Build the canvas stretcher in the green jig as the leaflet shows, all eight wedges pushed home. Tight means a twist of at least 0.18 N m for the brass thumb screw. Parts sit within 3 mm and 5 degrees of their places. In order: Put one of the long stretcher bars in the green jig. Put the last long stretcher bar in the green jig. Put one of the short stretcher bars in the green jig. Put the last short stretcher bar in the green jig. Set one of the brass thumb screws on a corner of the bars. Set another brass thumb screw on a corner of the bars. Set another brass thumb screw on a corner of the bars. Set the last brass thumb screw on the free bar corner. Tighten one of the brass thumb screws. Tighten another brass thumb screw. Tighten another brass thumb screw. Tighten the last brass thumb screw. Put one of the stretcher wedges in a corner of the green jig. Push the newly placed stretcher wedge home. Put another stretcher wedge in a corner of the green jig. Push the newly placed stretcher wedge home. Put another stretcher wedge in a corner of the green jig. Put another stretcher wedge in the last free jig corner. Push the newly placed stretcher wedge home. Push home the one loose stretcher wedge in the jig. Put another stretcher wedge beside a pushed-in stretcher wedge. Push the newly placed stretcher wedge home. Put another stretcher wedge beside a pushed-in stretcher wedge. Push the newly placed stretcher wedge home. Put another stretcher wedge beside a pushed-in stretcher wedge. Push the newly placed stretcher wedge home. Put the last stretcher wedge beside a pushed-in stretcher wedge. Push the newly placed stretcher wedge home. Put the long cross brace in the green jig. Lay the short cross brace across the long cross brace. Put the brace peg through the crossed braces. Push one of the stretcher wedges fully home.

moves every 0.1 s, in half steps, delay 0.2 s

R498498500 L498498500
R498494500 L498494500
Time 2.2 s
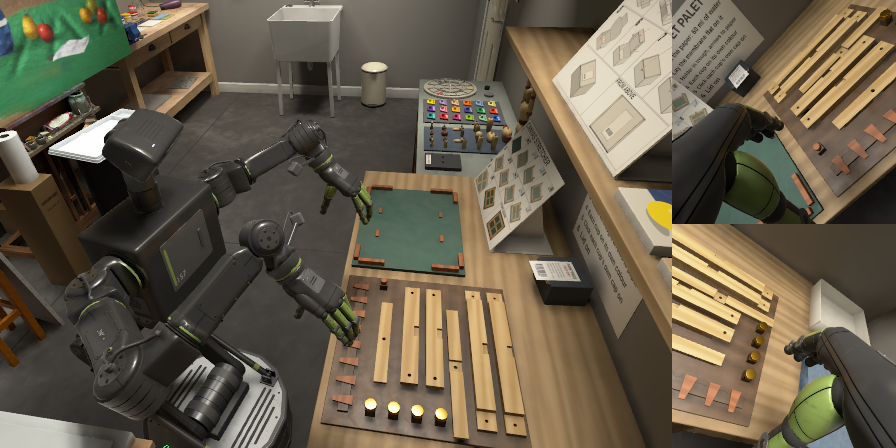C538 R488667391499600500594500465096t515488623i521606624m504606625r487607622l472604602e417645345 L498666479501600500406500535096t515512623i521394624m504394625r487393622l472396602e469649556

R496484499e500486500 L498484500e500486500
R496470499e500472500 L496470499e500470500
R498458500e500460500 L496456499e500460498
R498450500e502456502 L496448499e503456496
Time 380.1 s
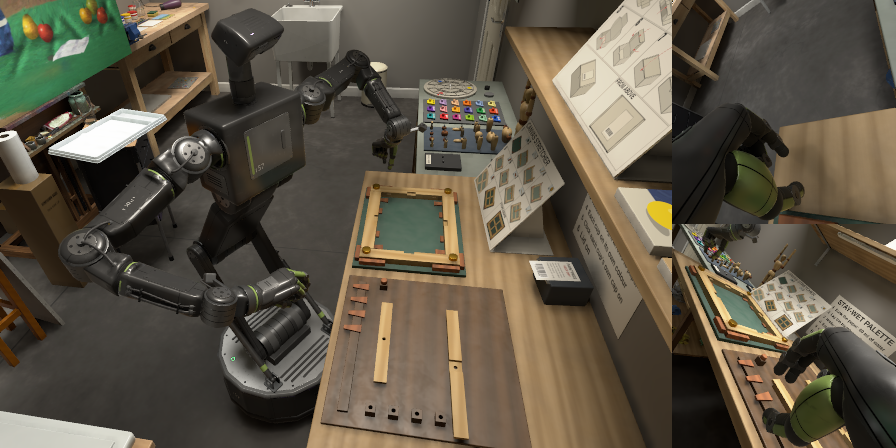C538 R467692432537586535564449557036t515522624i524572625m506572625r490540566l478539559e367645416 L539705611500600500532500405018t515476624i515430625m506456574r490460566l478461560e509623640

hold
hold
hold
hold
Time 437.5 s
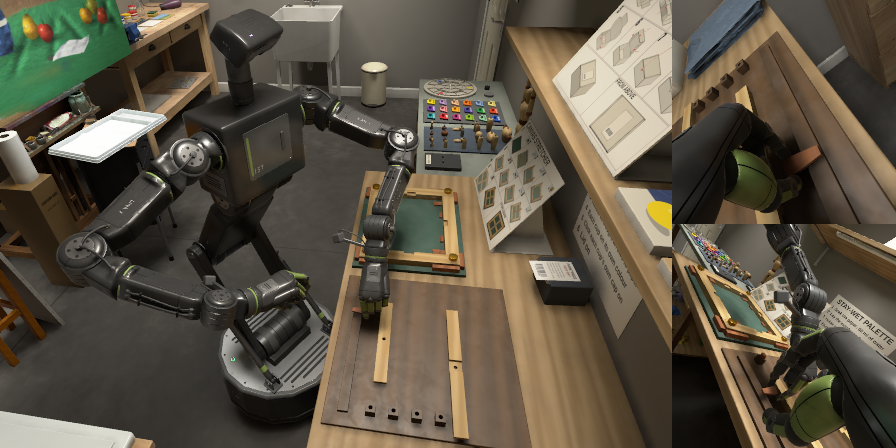C538 R467692431537586535564449557036t515522624i524572625m506572625r490540566l478539559e367645416 L516717445501600501516499599008t515469625i515435626m507457568r490459561l479460555e541647538

L553464563500530500500
L535482603500536500500
L522494627500540502500
L519498632498542502500e516508605
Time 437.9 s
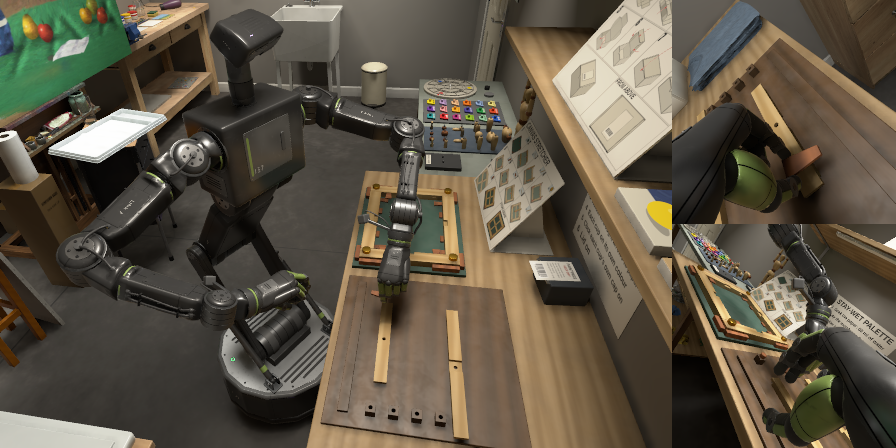C538 R468692431537586535564449557036t515522624i524572625m506572625r490540566l478539559e367645416 L528710457501600500536500593008t515469625i515435626m507457568r490459561l479460555e546644551

L517500632500544502500e508504603
L518500630500546500500e500506594
L524500629500548500500e495502589
L530500628500548502500e490500582
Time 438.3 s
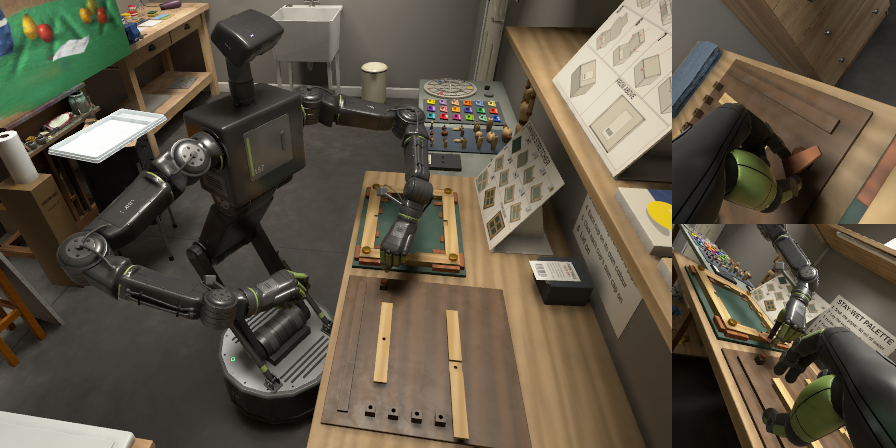C538 R467692432537586535564449557036t515522624i524572625m506572625r490540566l478539559e366645416 L532710484500600498564501577008t515469625i515435626m507457568r490459561l479460555e548645574

L536502627500548502500e488496571
L543502624500548500500e489490559
L550502622500548500500t501495499
L556500619502548500500
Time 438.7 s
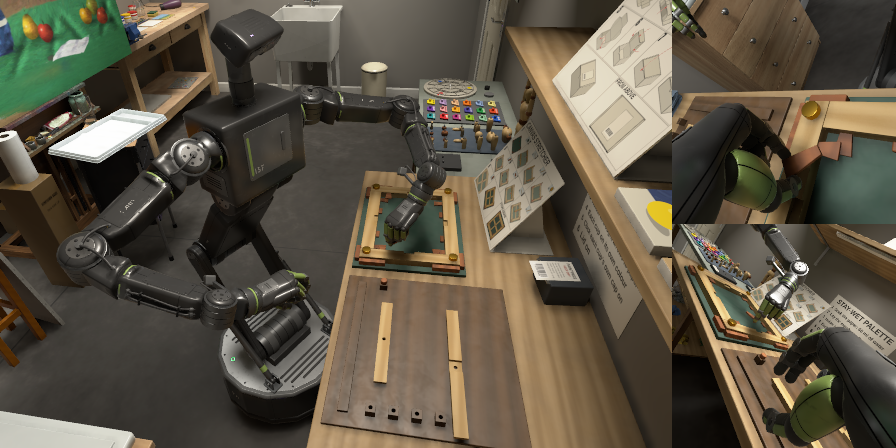C538 R468692432537586535564449557036t515522624i524572625m506572625r490540566l478539559e366645416 L540710511499600496586502550008t515469625i515435626m507457568r490459561l479460555e546644591

L563500616502546500500
L568500613500544500500
L572502610500544500500e498492510
L575502606500542500500e502490500
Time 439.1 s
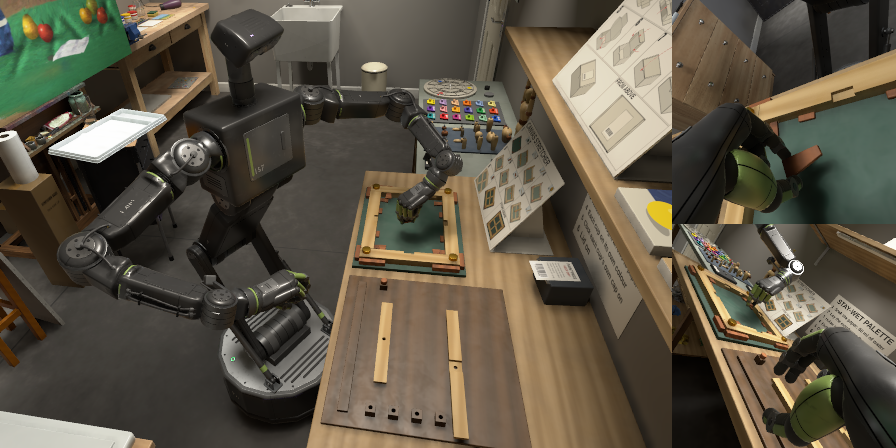C538 R468692432537586535564449557036t515522624i524572625m506572625r490540566l478539559e367645416 L553709536498600495598503519008t515469625i515435626m507457568r490459561l479460555e543642599

L576500604502540498500e500492500
L572502600502536498500e501496496
L563508587502530498500
L551516571502522498500
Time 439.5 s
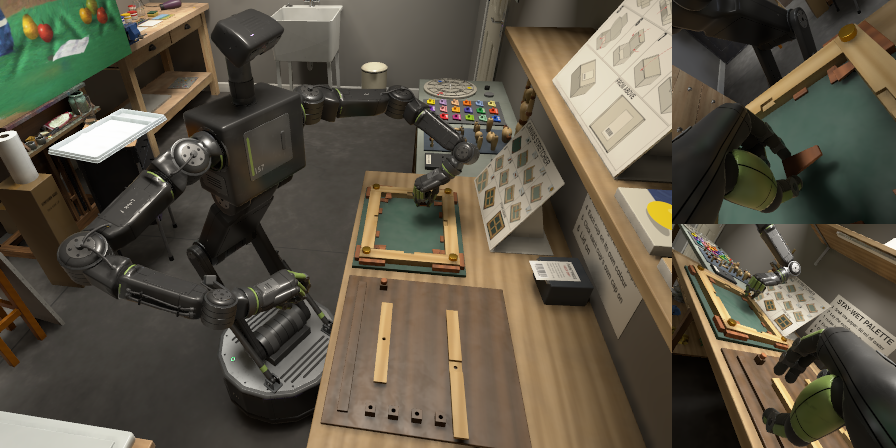C538 R468692432537586535564449557036t515522624i524572625m506572625r490540566l478539559e367645416 L569710558496600495599503490008t515469625i515435626m507457568r490459561l479460555e543641600

L532530547502514498500
L516540523
L504532509
L500518502
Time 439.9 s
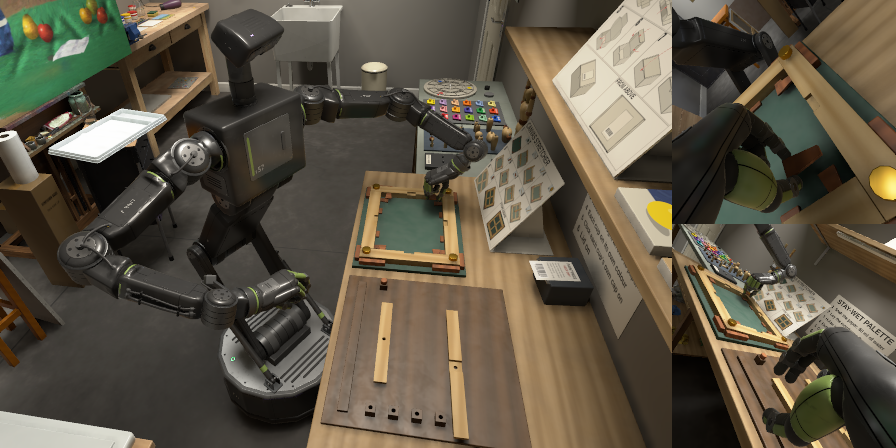C538 R468692432537586535564449558036t515522624i524572625m506572625r490540566l478539559e367645416 L576716568496600495598503479008t515469625i515435626m507457568r490459561l479460555e544643597

hold
R498498502
hold
L500498502
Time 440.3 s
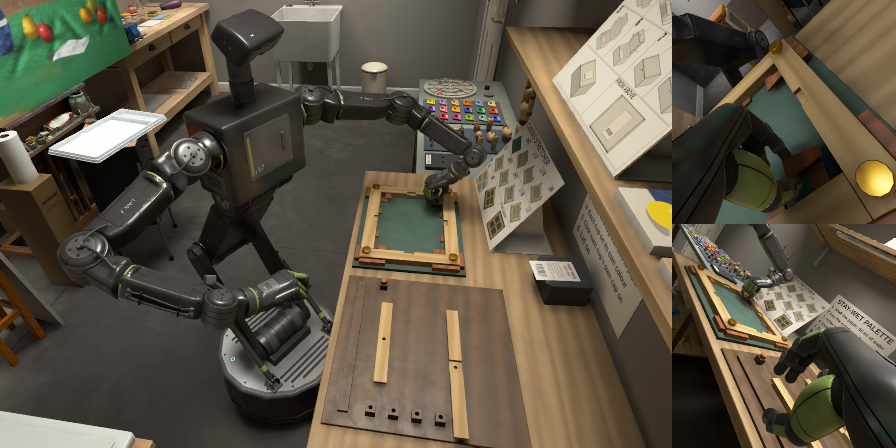C538 R468692432537586535564449558036t515522624i524572625m506572625r490540566l478539559e367645416 L577718568496600496598503479008t515469625i515435626m507457568r490459561l479460555e544644596

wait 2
L501502504
L503506507498502500500
L503506507
L501504504
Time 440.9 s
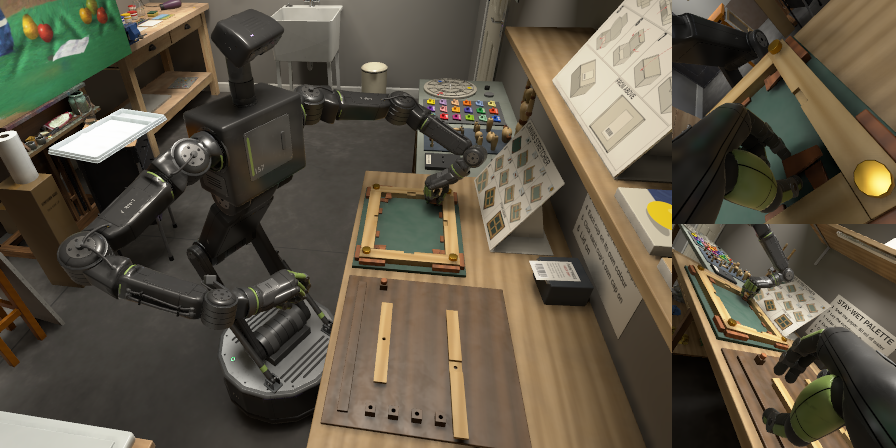C538 R468692432537586535564449557036t515522624i524572625m506572625r490540566l478539559e367645416 L577719569496600496598503479008t515469625i515435626m507457568r490459561l479460555e544645596

hold
hold
hold
hold
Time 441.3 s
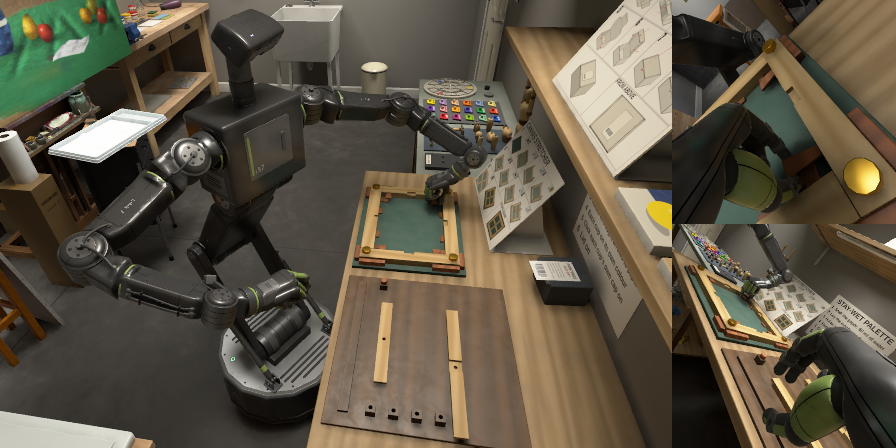C538 R468692432537586535564449557036t515522624i524572625m506572625r490540566l478539559e367645416 L578720570496600495598502478008t515469625i515435626m507457568r490459561l479460555e544645596

hold
L496498499
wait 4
L499498506
L500498508
L500496508
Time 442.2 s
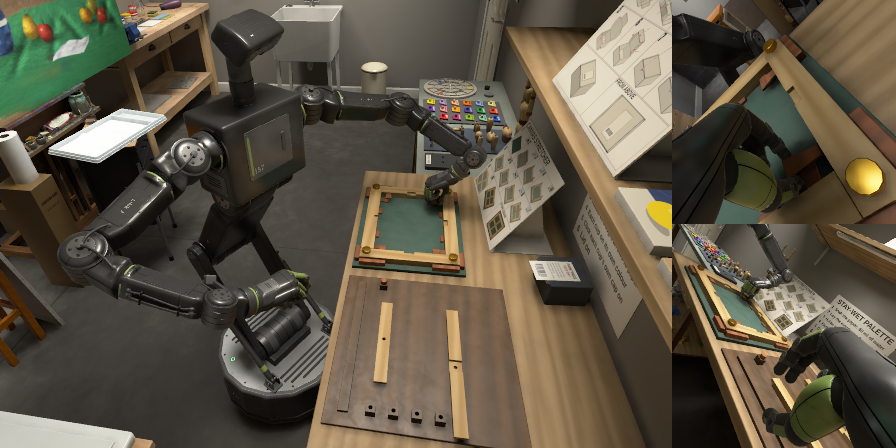C538 R468692432537586535564449557036t515522624i524572625m506572625r490540566l478539559e367645416 L577720569496600495598502478008t515469625i515435626m507457568r490459561l479460555e544645596

L498496510
L500498512
L500498512
L500498510
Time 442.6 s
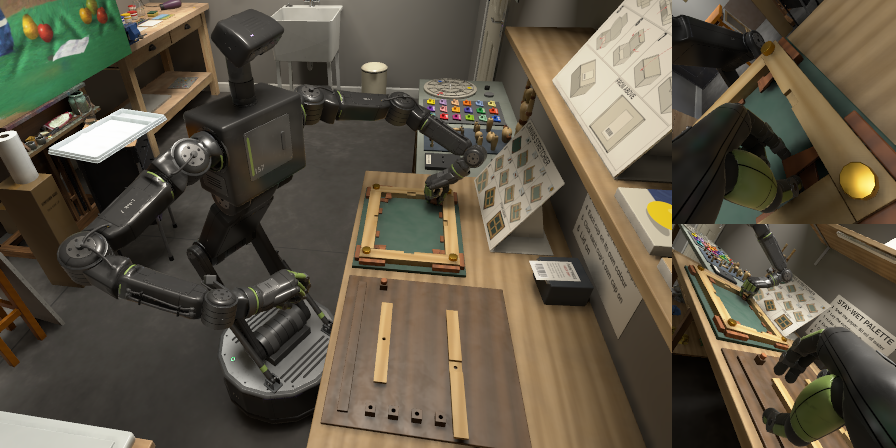C538 R468692432537586535564449557036t515522624i524572625m506572625r490540566l478539559e367645416 L578720571496600495598502478008t515469625i515435626m507457568r490459561l479460555e544645597

hold
hold
L498498502
hold
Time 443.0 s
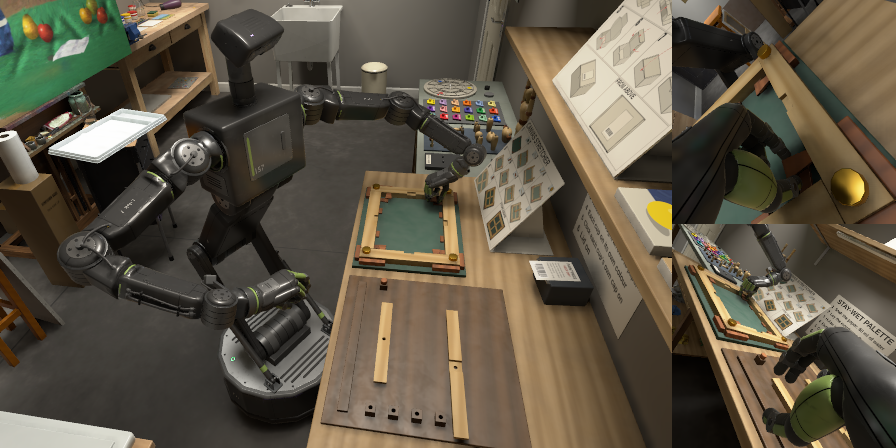C538 R468692432537586535564449557036t515522624i524572625m506572625r490540566l478539559e367645416 L578720573496600495598502478008t515469625i515435626m507457568r490459561l479460555e544645597

Lt501496499i500505499
Lt500499500i500502500
L496498501t500501500i500499500
Lt500503500i500497500
L496498499t500505500i500495500
L495498495t500507500i500494500m500500502r500500502l500500502
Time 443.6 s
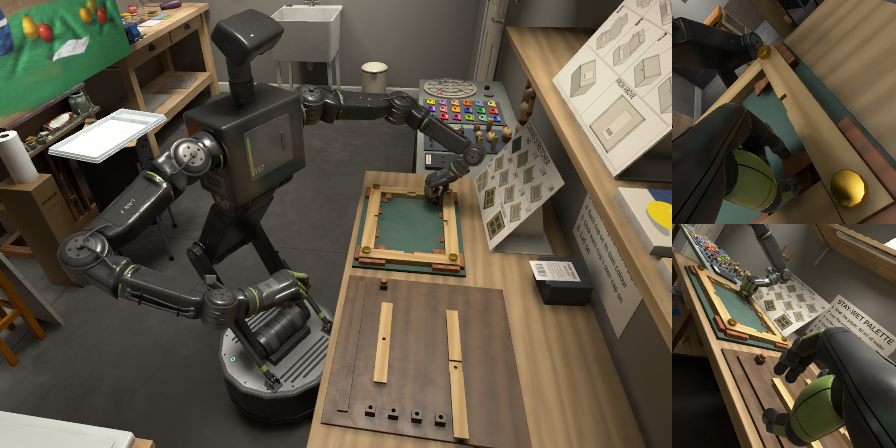C538 R468692432537586535564449557036t515522624i524572625m506572625r490540566l478539559e367645416 L578720573496600495598502478010t515470625i515434626m507457568r490459561l479460555e543645598

L492498490t500507500i500498500
L485498483503500496500t500506499m500500502
L475500481505500493500m500500502r500500502l500500502
L469498490505500495500t500501500m500500502
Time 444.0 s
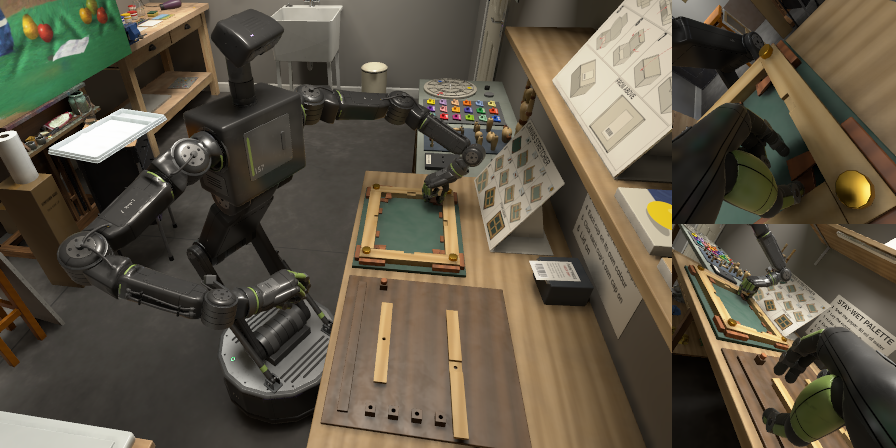C538 R468692432537586535564449558036t515522624i524572625m506572625r490540566l478539559e367645416 L576720572497600495598502478019t515477625i515429626m507457570r490459563l478460557e543645598

L469498502t500498500i500500499m500500502r500500502
L481498502t500497500m500500502r500501501l500501501
Lm500500502r500501501
L498498500r500501501
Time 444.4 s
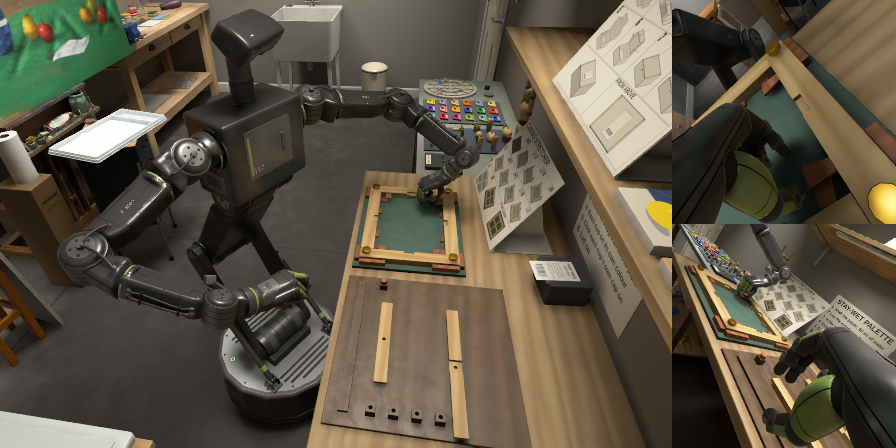C538 R468692432537586535564449557036t515522624i524572625m506572625r490540566l478539559e367645416 L571720570500600499598500478020t515478624i515430625m507457572r490459565l478460559e542644603

Ll501500500
L498498502
L501498504
L503498507500500498500e502492498
L501498506
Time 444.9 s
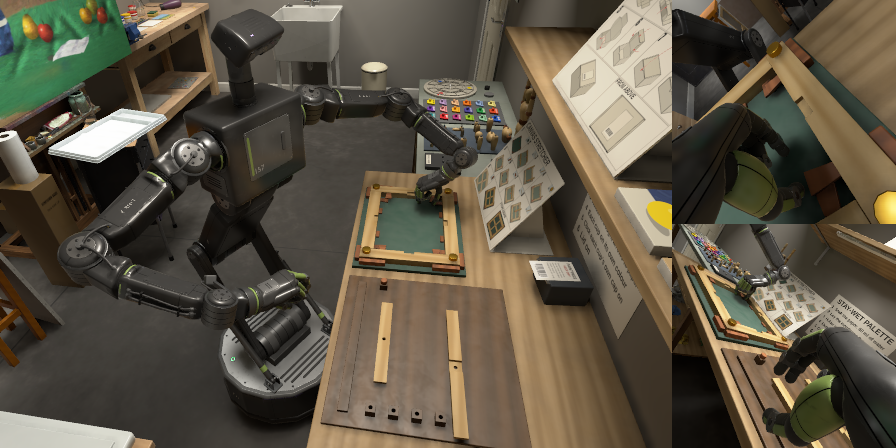C538 R468692432537586535564449557036t515522624i524572625m506572625r490540566l478539559e367645416 L571720570500600498598500478018t515477624i515430625m507457574r490460566l479461559e542644603

L501498506
L503498507
L505496505
L505496505
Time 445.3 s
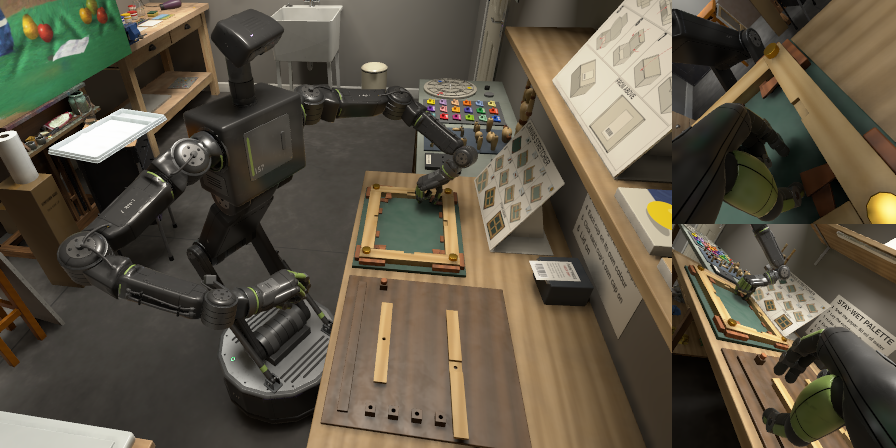C538 R468692432537586535564449557036t515522624i524572625m506572625r490540566l478539559e367645416 L572720571500600498598499478018t515477624i515430625m507457574r490460566l479461559e542643603

L505498505
L503498507
L501498506
L499496506
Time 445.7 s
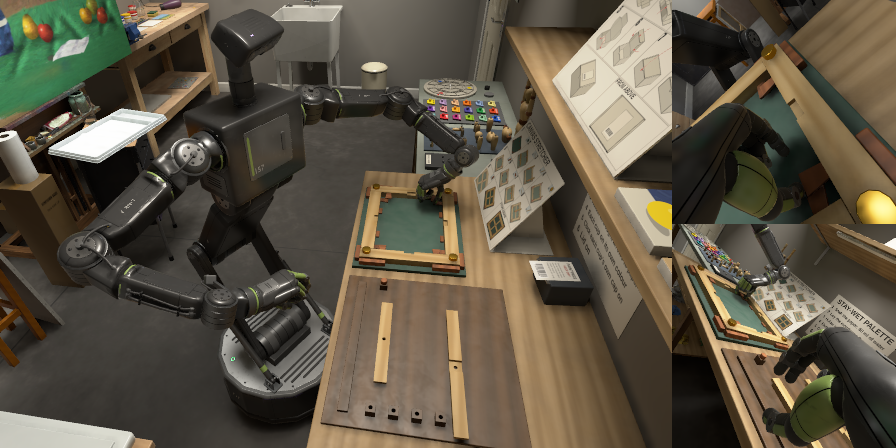C538 R468692432537586535564449557036t515522624i524572625m506572625r490540566l478539559e367645416 L573720572500600498598499478018t515477624i515430625m507457574r490460566l479461559e542643602

hold
hold
Lt502500501
hold
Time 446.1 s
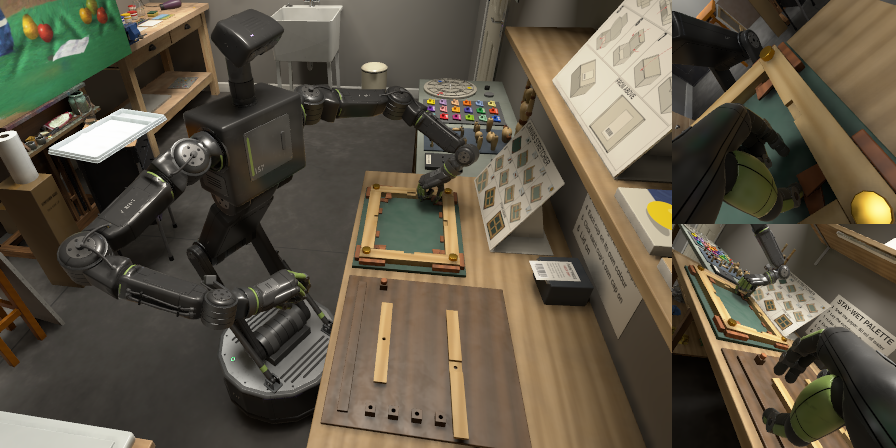C538 R468692432537586535564449557036t515522624i524572625m506572625r490540566l478539559e367645416 L573720573500600498598499478018t514477624i515430625m507457574r490460566l479461559e542643603

Lt502499501
hold
Lt503499500
hold
L500500502
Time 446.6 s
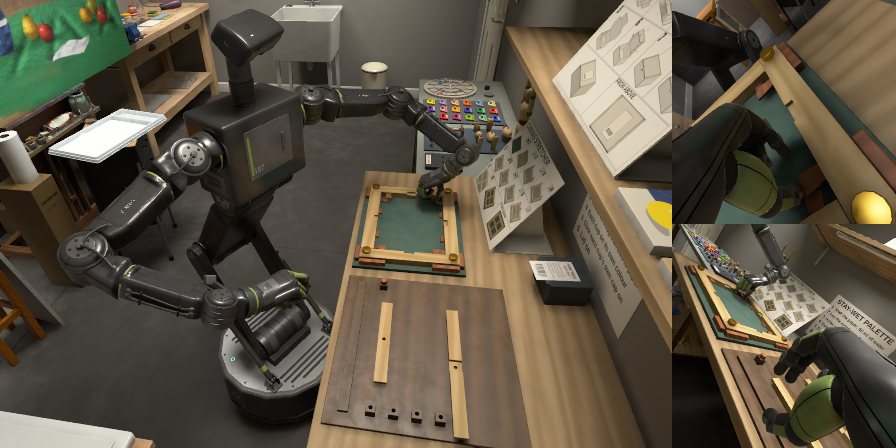C538 R468692432537586535564449557036t515522624i524572625m506572625r490540566l478539559e367645416 L573720573500600498598499478018t514476625i515430625m507457574r490460566l479461559e542643603

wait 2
Lt503500499
hold
L498498502
L496496497
L497490495
L495478495
L494464497
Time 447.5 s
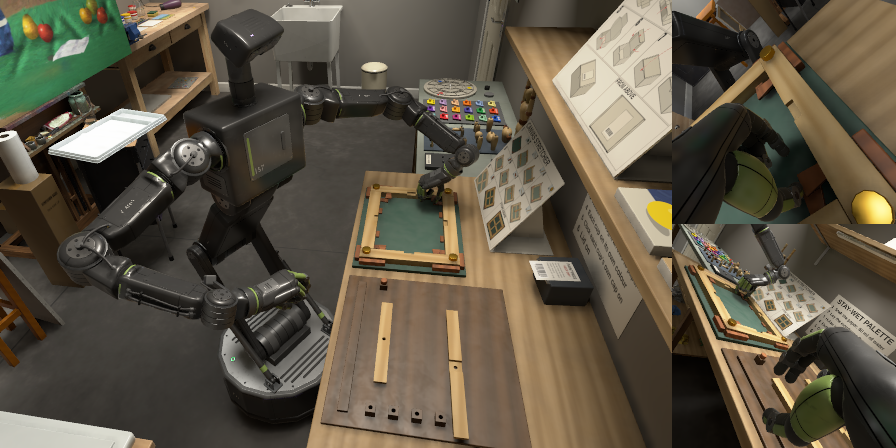C538 R468692432537586535564449557036t515522624i524572625m506572625r490540566l478539559e367645416 L573720572500600499598499478018t516476624i515430625m507457574r490460566l479461559e542642603

L496452497t499500500
L498446500
L498444500t498500500
L498456502
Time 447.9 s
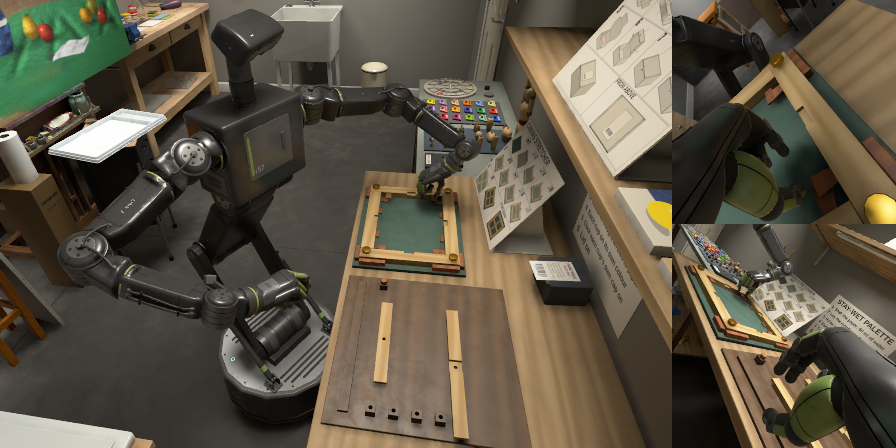C538 R468692432537586535564449558036t515522624i524572625m506572625r490540566l478539559e367645416 L572712572501600498598499478018t517476624i515430625m507457574r490460566l479461559e541639605

L498478502
hold
hold
L498498500
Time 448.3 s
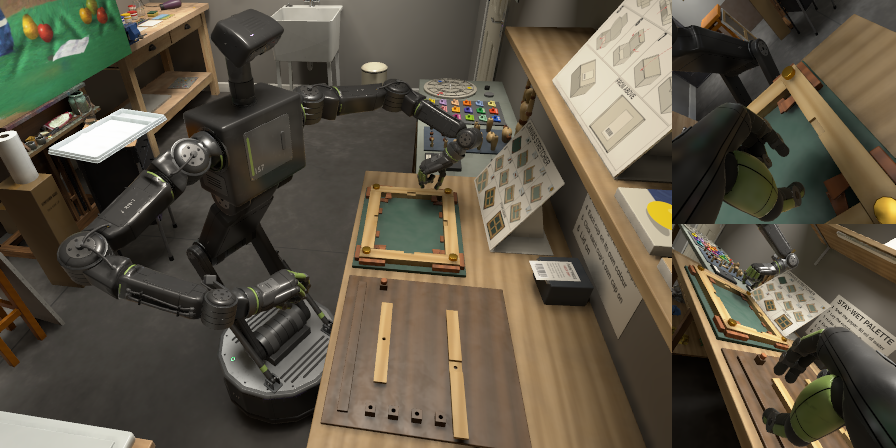C538 R468692432537586535564449557036t515522624i524572625m506572625r490540566l478539559e367645416 L572705572500600499598499478018t515476624i515430625m507457574r490460566l479461559e541638607

hold
hold
L498498498
hold
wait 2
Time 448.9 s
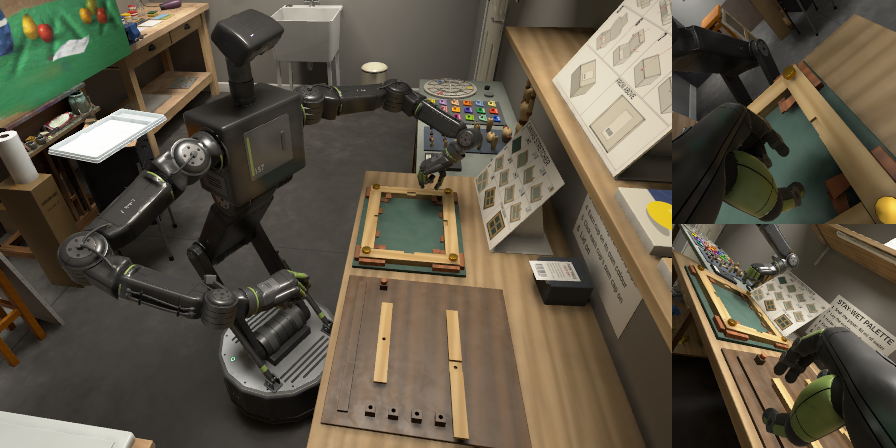C538 R468692432537586535564449558036t515522624i524572625m506572625r490540566l478539559e367645416 L572705571500600499598499478018t515476624i515430625m507457574r490460566l479461559e541638606

B502497501
B506489503
B512477507
B518465511
B524455514
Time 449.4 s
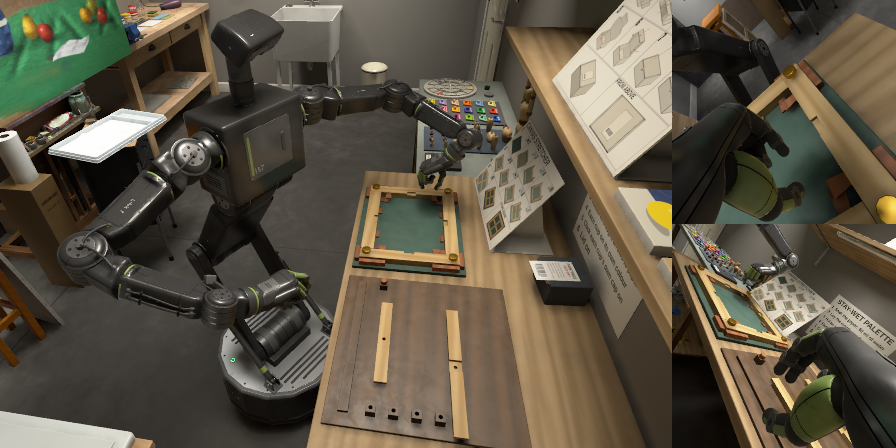C538 R468692430536587534564450558036t515522624i524572625m506572625r490540566l478539559e367645410 L572705570500600498598499479018t515476624i515430625m507457574r490460566l479461559e539638602

B527449515
B529446516
B529447516
B527450515
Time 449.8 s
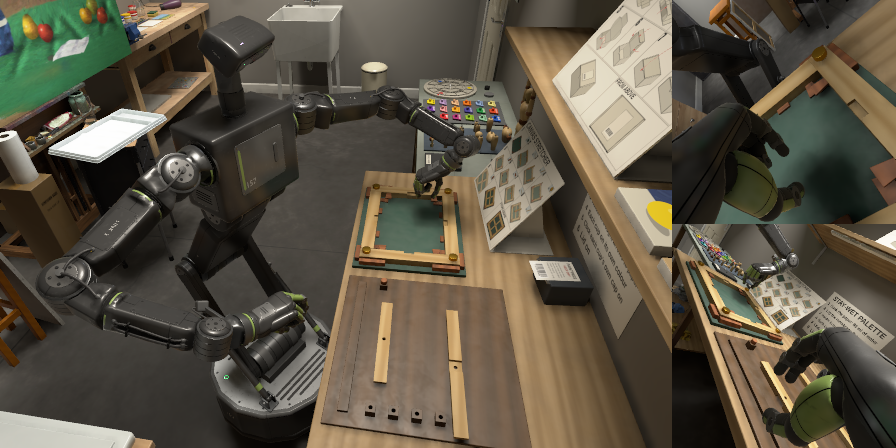C538 R468692408535586537562449560036t515522624i524572625m506572625r490540566l478539559e368645384 L565704552501600499599499483018t515476624i515430625m507457574r490460566l479461559e532638584

B523457513
B518465511
L498498508 B512476508
B506489504
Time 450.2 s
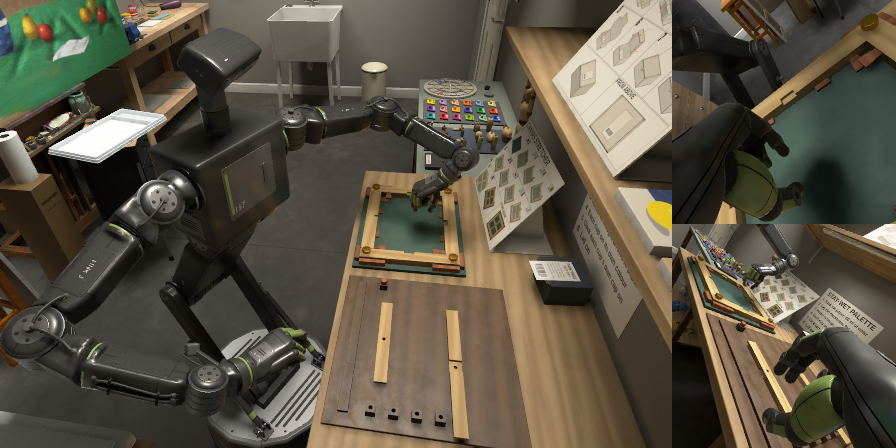C538 R469692386534586538559449563036t515522624i524572625m506572625r490540566l478539559e370645360 L560704535501600499599499487018t515476624i515430625m507457574r490460566l479461559e525638566

hold
hold
hold
hold
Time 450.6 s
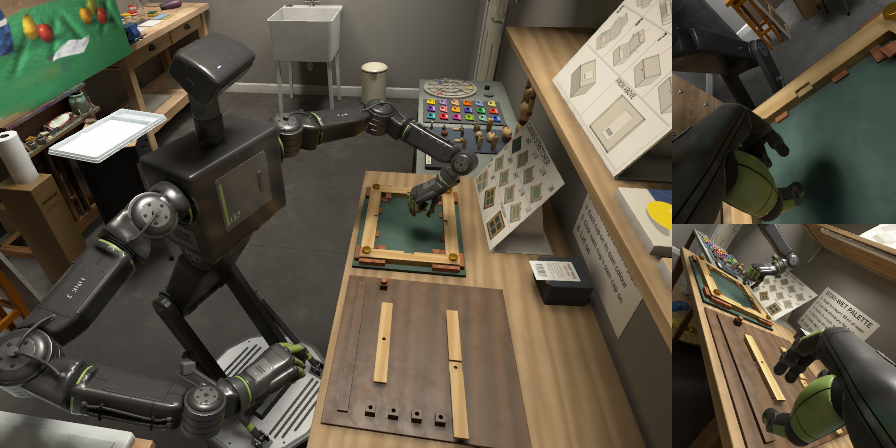C538 R470692383533586538558449564036t515522624i524572625m506572625r490540566l478539559e371645356 L559704532501600499599499488018t515476624i515430625m507457574r490460566l479461559e524638564

hold
hold
hold
hold
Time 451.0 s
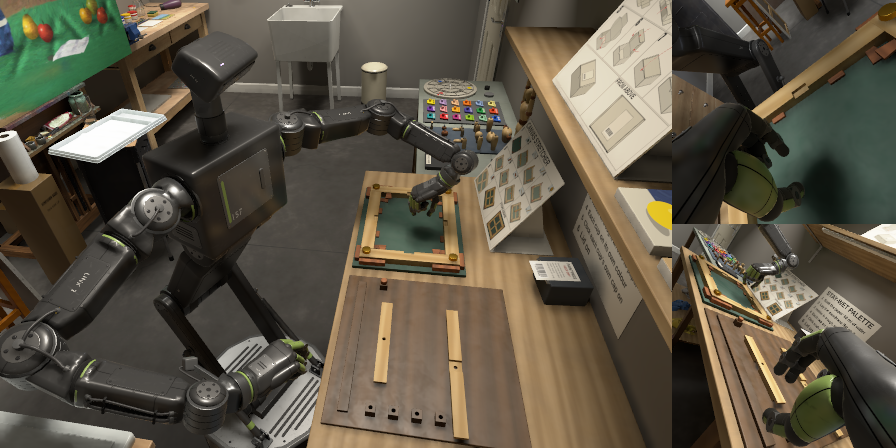C538 R470692383533586538558449564036t515522624i524572625m506572625r490540566l478539559e371645356 L560705532500600499599499488018t515476624i515430625m507457574r490460566l479461559e525638564

hold
Lt500502501i500497501m499500502
Lt500511502i500487502m499498515
Lt500523502i503476502m498480539
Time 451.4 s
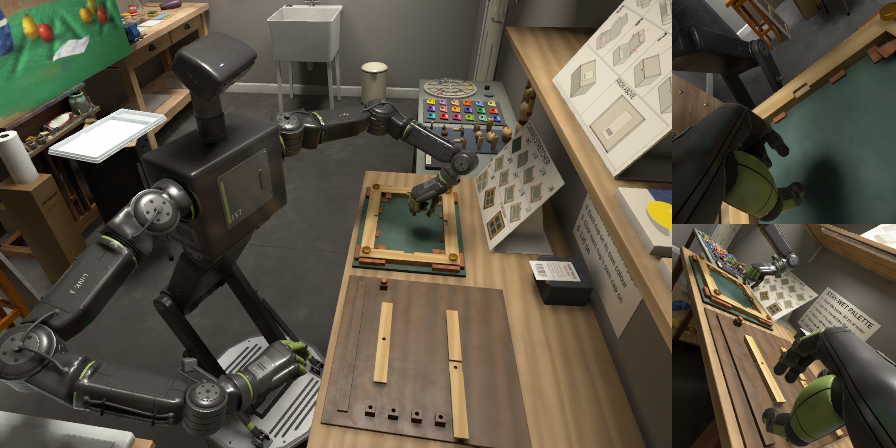C538 R470692383533586538558449564036t515522624i524572625m506572625r490540566l478539559e371645356 L560705532501600499599499488018t515476624i515430625m507457574r490460566l479461559e525638564

Lt500530499i506473499m498456547
Lt500525497i505480497m499447533
Li506489497m502459513
Lm502475501
